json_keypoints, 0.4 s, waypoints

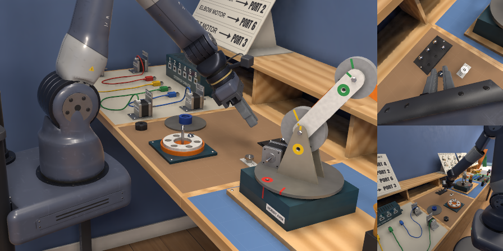R 476 -158 88, 41 -46 -79, -74 -67 1, 14. Camera -447 -1011 573, 60 71 -38, 77 -63 3
{"arm": {"points": [426.8, -102.6, 182.6, 488.5, -146.6, 88.0, 463.1, -169.3, 88.2]}}

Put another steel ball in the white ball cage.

{"arm": {"points": [350.3, -46.8, 186.8, 406.8, -84.3, 86.7, 386.8, -104.0, 86.8]}}
